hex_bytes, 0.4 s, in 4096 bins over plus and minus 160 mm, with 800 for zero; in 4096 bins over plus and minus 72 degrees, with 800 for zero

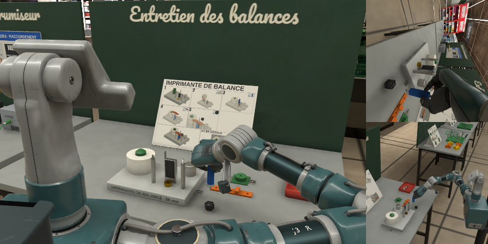R 78 449 861, 25 70 67, -93 0 36, 6, tips 15 31 124, 15 61 125, 7 45 63, -10 43 56, -22 42 51. Base. Camera 572, 0 33 94, 100 0 0

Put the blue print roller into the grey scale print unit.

907BF56F8800800800FFF800800800800800800800800800800800800800800800800800800
